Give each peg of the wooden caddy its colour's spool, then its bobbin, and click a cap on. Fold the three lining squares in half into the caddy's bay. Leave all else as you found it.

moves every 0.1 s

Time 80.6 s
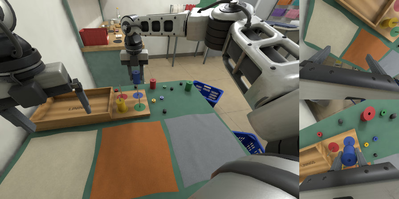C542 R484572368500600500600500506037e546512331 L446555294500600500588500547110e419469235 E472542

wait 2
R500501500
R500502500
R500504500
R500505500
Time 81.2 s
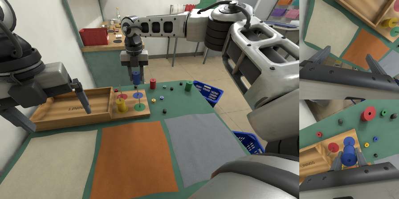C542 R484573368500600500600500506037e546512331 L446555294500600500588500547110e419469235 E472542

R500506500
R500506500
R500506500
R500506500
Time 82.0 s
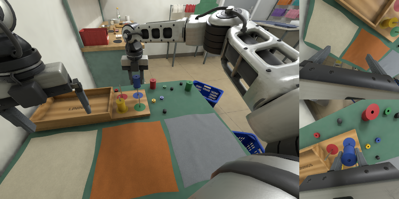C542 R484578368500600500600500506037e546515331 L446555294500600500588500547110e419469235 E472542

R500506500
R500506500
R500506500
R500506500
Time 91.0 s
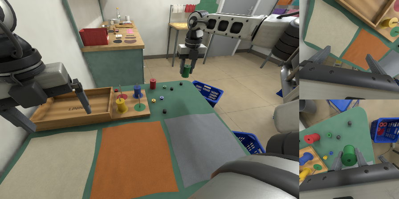C542 R544568378500600501600500506036e587516320 L446555294500600500588500547110e419469235 E472542

R467483481
R464492479
R462497478
R461499478e487492505
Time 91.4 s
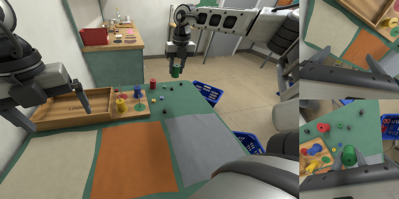C542 R528565369500600500600500506036e583513322 L446555294500600500588500547110e419469235 E472542

R461500478e485491505
R462500478e483492506
R462500477
R462500477
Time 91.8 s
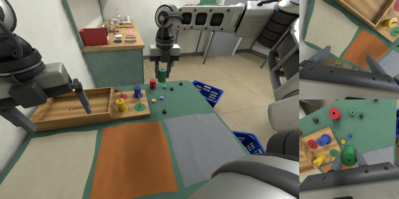C542 R513565361501600500600499506036e576509325 L446555294500600500588500547110e419469235 E472542

R461500477
R461500478
R462502478
R464505479e473494504
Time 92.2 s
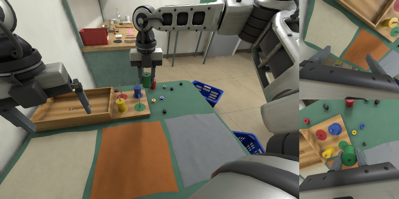C542 R495565350500600500600500506036e565507327 L446555294500600500588500547110e419469235 E472542

R473510484
R483513490
R491514495
R496511498
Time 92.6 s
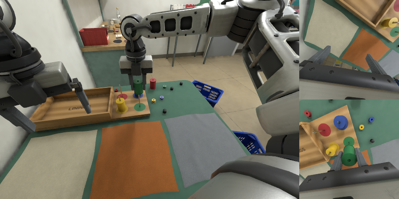C542 R488570346500600500600500506036e558507329 L446555294500600500588500547110e419469235 E472542

R499506499
hold
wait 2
R500501500
R500503500
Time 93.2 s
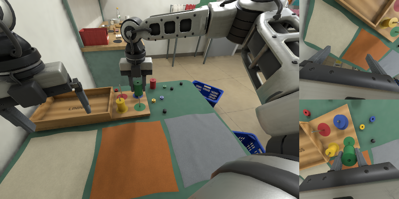C542 R488571346500600500600500506036e557508329 L446555294500600500588500547110e419469235 E472542

R500505500
R500505500
R500505500
R500506500
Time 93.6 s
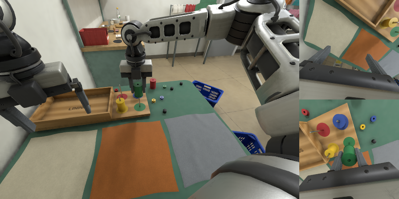C542 R488574346500600500600500506036e557509329 L446555294500600500588500547110e419469235 E472542

R500506500
R500506500
R500505500
R500505500
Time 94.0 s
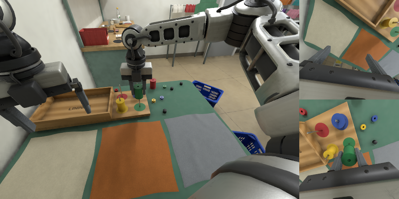C542 R488576346500600500600500506036e557510330 L446555294500600500588500547110e419469235 E472542

R500506500
R500506500
R500505500
R500505500
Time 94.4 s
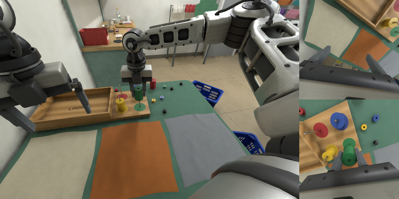C542 R488579346500600500600500506036e557511330 L446555294500600500588500547110e419469235 E472542

R500506500
R500506500
R500506500
R500505500
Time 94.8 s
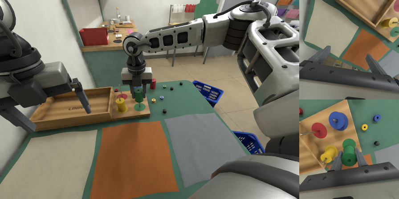C542 R488581346500600500600500506036e557512330 L446555294500600500588500547110e419469235 E472542

R500505500
R500506500
R500506500
R500506500
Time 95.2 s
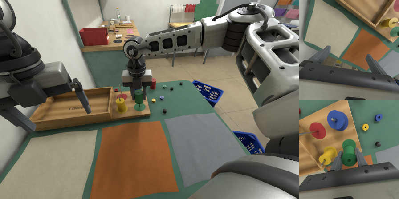C542 R488584346500600500600500506036e557513331 L446555294500600500588500547110e419469235 E472542

R500506500
R500506500
R500505500
R500505500
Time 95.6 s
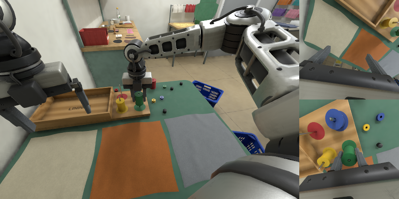C542 R488586346500600500600500506036e556514331 L446555294500600500588500547110e419469235 E472542

R500506500
R500506500
R500506500
R500505500
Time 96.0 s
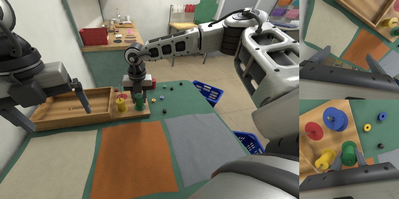C542 R488588346500600500600500506036e556515331 L446555294500600500588500547110e419469235 E472542

R500505500
R500505500
R500506500
R500505500
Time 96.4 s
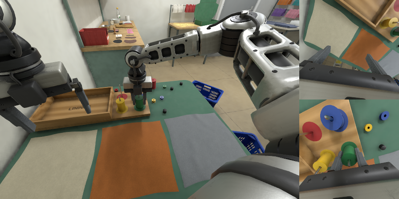C542 R488591346500600500600500506036e556517331 L446555294500600500588500547110e419469235 E472542

R500504500
hold
hold
R500500500
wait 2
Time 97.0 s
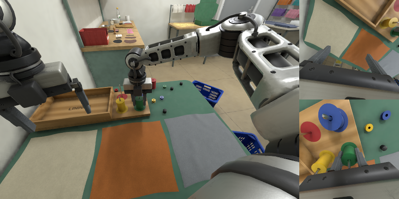C542 R488592346500600500600500506036e556517331 L446555294500600500588500547110e419469235 E472542

R500500500500500500514
R500500500500500500511
hold
hold
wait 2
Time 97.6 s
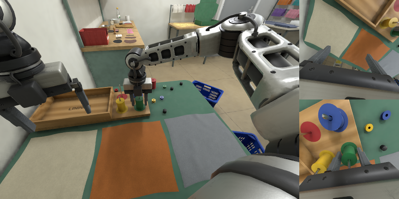C542 R488592346500600500600500506047e556517331 L446555294500600500588500547110e419469235 E472542

R500494500
R500487500
R500476500e502486497
R500468500
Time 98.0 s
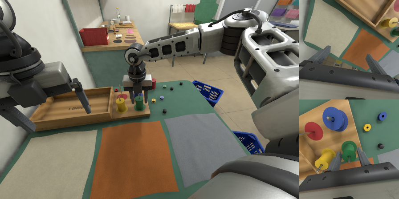C542 R488589346500600500600500506047e556514331 L446555294500600500588500547110e419469235 E472542

R500462500
R501461503
R504469512
R508481523
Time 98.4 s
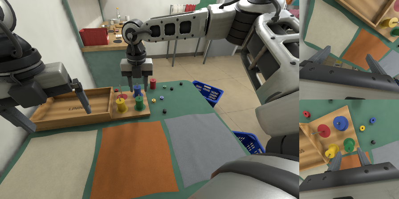C542 R489571348500600500600500506047e558508329 L446555294500600500588500547110e419469235 E472542

R512491533
R514498538500500500505
R515504540
R515507540500500500508
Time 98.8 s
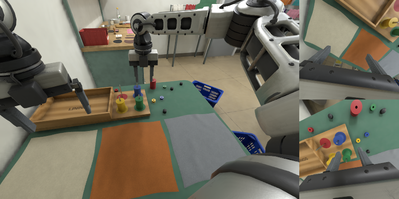C542 R493569361500600500600500506052e558510330 L446555294500600500588500547110e419469235 E472542

R514509540
R514510539501500500504
R514512538
R513515536
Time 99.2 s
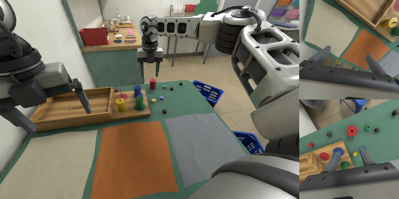C542 R500573378500600500600500506061e553515331 L446555294500600500588500547110e419469235 E472542

R510518529
R508518522
R505515515
R503510509
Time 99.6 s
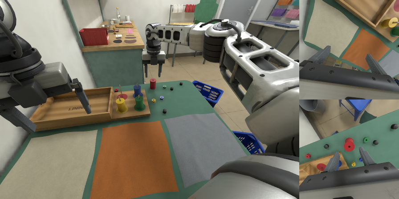C542 R504581390500600500600500506061e547521332 L446555294500600500588500547110e419469235 E472542

R501505504
hold
hold
hold
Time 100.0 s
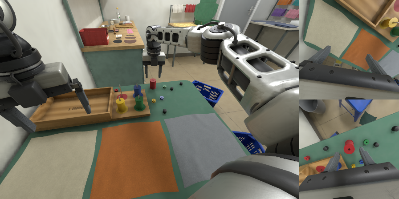C542 R504583391500600500600500506061e546522333 L446555294500600500588500547110e419469235 E472542

R500503500
R500506500
R500512500
R500516501
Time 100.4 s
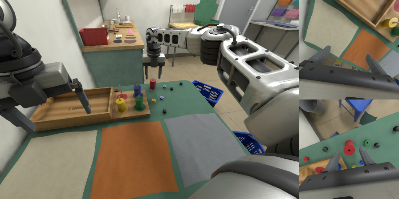C542 R504585391500600500600500506061e546523333 L446555294500600500588500547110e419469235 E472542

R500520500
R500521500
R500519500
R500515500
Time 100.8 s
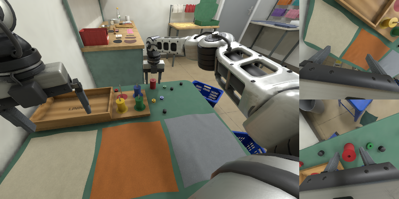C542 R504594391500600500600500506061e545528333 L446555294500600500588500547110e419469235 E472542

R500510500
R500507500
hold
hold
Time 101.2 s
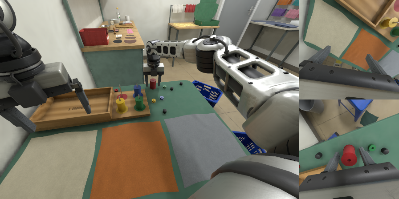C542 R504597391500600500600500506061e545529333 L446555294500600500588500547110e419469235 E472542

hold
R500500500500500500467
hold
hold
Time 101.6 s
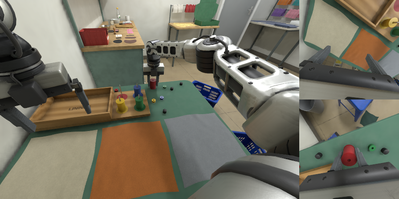C542 R504597392500600500600500506036e545529333 L446555294500600500588500547110e419469235 E472542

R500500500
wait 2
R500494500
R500486500
R500475500
R499468499
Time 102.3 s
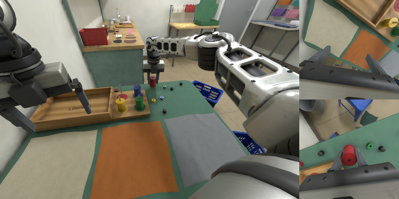C542 R504593391500600500600500506036e546526333 L446555294500600500588500547110e419469235 E472542

R494464496
R487463492
R480464487e493478497
R476467484
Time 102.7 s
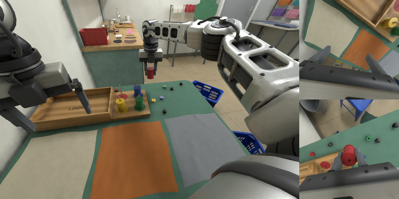C542 R499576388500600501600500506036e545518332 L446555294500600500588500547110e419469235 E472542

R475470483
R472475482
R469483479
R466492477
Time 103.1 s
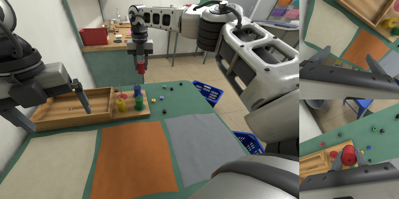C542 R487565380500600501600500506036e540512330 L446555294500600500588500547110e419469235 E472542

R464498476499500500500
R463500476
R463502476
R466505478
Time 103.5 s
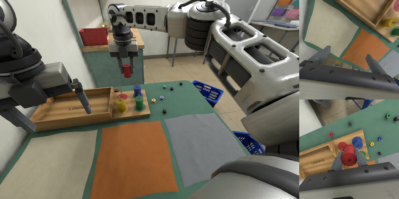C542 R472565370500600500600500506036e531511329 L446555294500600500588500547110e419469235 E472542

R474510483
R483514489
R492514494
R497511498
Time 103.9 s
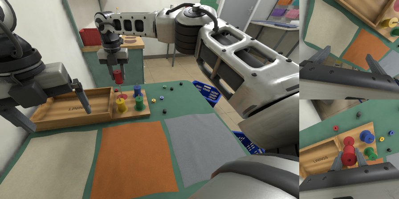C542 R463570364500600500600500506036e526514328 L446555294500600500588500547110e419469235 E472542

R499506500
hold
hold
hold
R501500500
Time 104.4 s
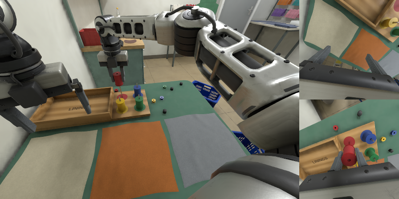C542 R463572364500600500600500506036e525514328 L446555294500600500588500547110e419469235 E472542

R501501499
R500503499
R500505500
R500506500
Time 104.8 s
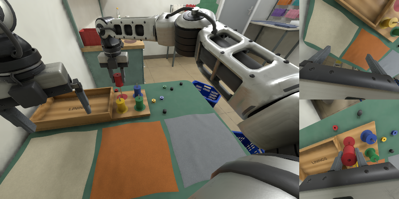C542 R463573364500600500600500506036e526515328 L446555294500600500588500547110e419469235 E472542

R500506500
R500506500
R500506500
R500506500
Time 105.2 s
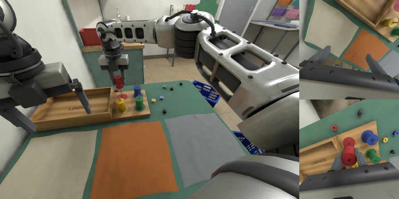C542 R463575364500600500600500506036e526516328 L446555294500600500588500547110e419469235 E472542

R500505500
R500505500
R500505500
R500506500
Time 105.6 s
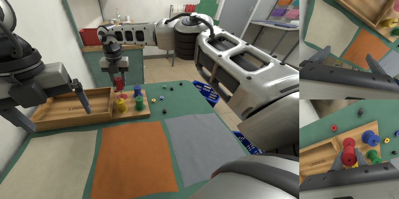C542 R463578364500600500600500506036e526517328 L446555294500600500588500547110e419469235 E472542

R500506500
R500506500
R500505500
R500505500
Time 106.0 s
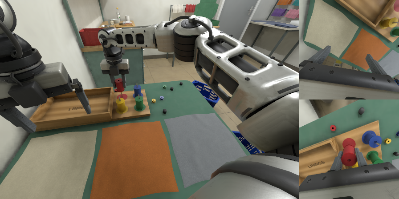C542 R463581364500600500600500506036e526518329 L446555294500600500588500547110e419469235 E472542

R500505500
R500506500
R500506500
R500505500
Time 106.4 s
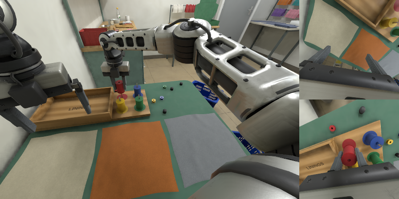C542 R463583364500600500600500506036e526520329 L446555294500600500588500547110e419469235 E472542

R500505500
R500506500
R500506500
R500506500
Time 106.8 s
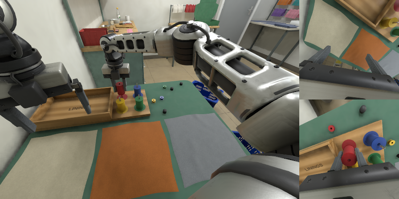C542 R463586364500600500600500506036e526521329 L446555294500600500588500547110e419469235 E472542

R500505500
R500505500
R500505500
R500506500
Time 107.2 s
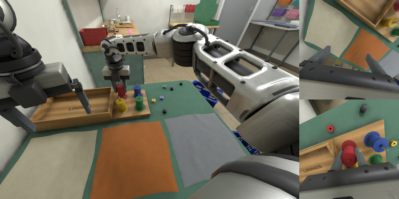C542 R463588364500600500600500506036e526522329 L446555294500600500588500547110e419469235 E472542

R500506500
R500506500
R500505500
R500505500
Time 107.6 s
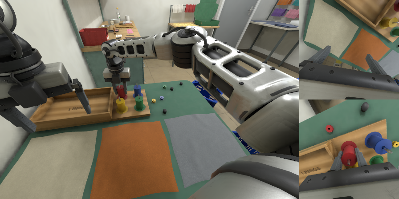C542 R463590364500600500600500506036e525523329 L446555294500600500588500547110e419469235 E472542

R500506500
R500505500
R500504500
hold
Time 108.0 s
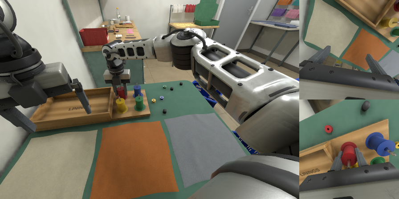C542 R463593364500600500600500506036e525524329 L446555294500600500588500547110e419469235 E472542

R500501500
hold
hold
R500500500500500500515
R500500500500500500511
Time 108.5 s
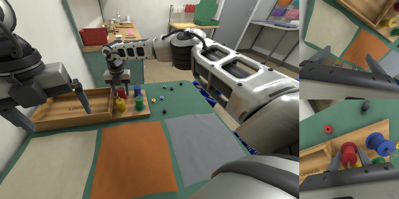C542 R463593364500600500600500506051e525525329 L446555294500600500588500547110e419469235 E472542

hold
hold
hold
hold
R500494500
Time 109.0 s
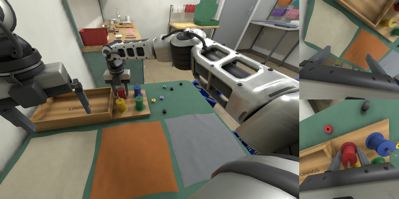C542 R463592364500600500600500506047e525525329 L446555294500600500588500547110e419469235 E472542

R500486500
R500474500
R500465500
R501460500e502477496
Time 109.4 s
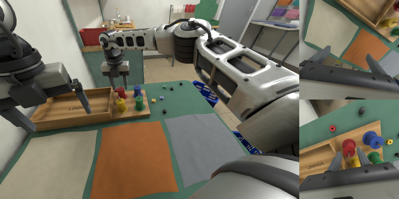C542 R463582364500600500600500506047e526520329 L446555294500600500588500547110e419469235 E472542

R505460499500500500496
R518471498500498500500
R532485497500497500496
R541495497500496500500
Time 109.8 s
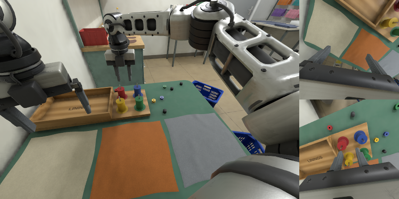C542 R473570363500600500600500509039e535511329 L446555294500600500588500547110e419469235 E472542

R545499496500495500496
R546500495499495500500
R546501496499496499497
R543506496500496499500
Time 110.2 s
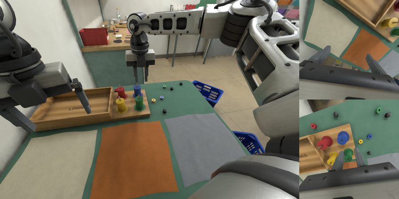C542 R493570361500600500599500516032e555510330 L446555294500600500588500547110e419469235 E472542

R539513496500497500500
R531524497
R522534498
R512536499
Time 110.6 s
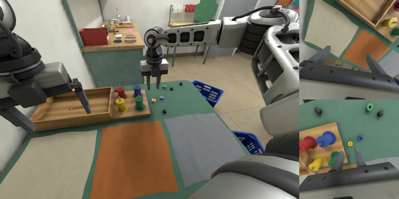C542 R505581360500600500598500518032e568514328 L446555294500600500588500547110e419469235 E472542

R504531500
R501523500e497505502
R500515500
R499506500
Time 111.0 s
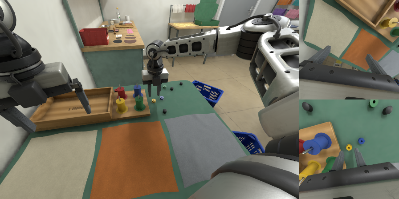C542 R505590360500600500598500518032e568518329 L446555294500600500588500547110e419469235 E472542

hold
hold
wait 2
R500503500
R500507500
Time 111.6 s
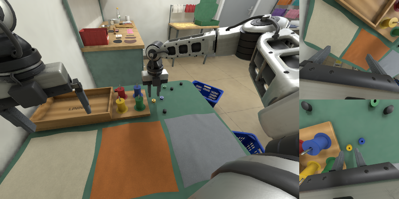C542 R505591360500600500598500518032e568518329 L446555294500600500588500547110e419469235 E472542

R500513500
R500517500
R500517500
R500515500
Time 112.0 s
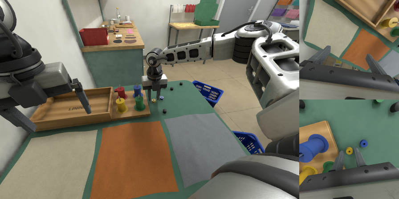C542 R505598360500600500598500518032e567521330 L446555294500600500588500547110e419469235 E472542

R501511500
R501507500
R500504500
hold
